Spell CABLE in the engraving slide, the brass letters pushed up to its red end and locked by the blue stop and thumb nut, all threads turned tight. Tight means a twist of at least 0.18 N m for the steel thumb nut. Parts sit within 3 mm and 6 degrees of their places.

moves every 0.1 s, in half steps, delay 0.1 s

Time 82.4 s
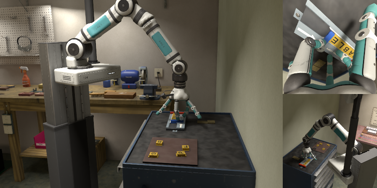C513 R547607587500600500543500590039t500470648i608465634m516521647r485521646l387464629e483467606

R526498514t500506498
R532496502t500506498
R534496488
R522500478
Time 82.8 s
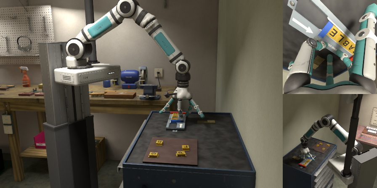C513 R554607590499600500543500590033t500478645i608465634m516521647r485521646l387464629e485470608

R512498473t500497501
R500498470t500495502
R490498470t500494503
R478500474t500492503
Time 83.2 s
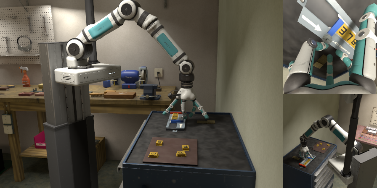C513 R556607585500600500543500590032t500480644i608465634m516521647r485521646l387464629e486472606

R468500481t500491503
R462500494t500492503
R462500507t500495502
R472498516
